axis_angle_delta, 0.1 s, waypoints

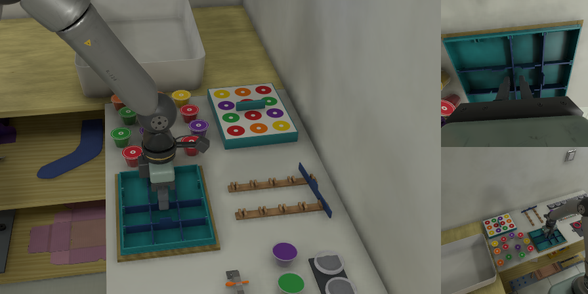R 503 -17 33, 0 0 -100, 0 -100 0, 20. Camera 471 -909 843, 14 79 -60, 99 -17 1

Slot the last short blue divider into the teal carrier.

position: 1.6 0.0 3.4; rotation: 0.13 -0.99 -0.01 0.1
